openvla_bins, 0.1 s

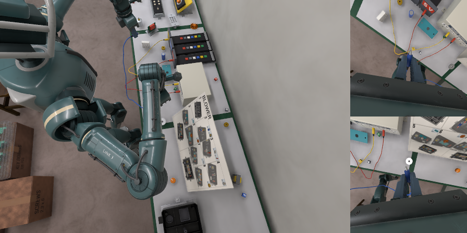R -59 -71 709, 7 28 96, 57 78 -27, 10. L -201 -409 831, 9 28 96, 56 78 -28, 10. Base. Camera 948, 3 -35 -94

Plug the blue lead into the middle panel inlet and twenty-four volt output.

128 128 128 128 128 128 1 128 128 128 128 128 128 0 130 132 127
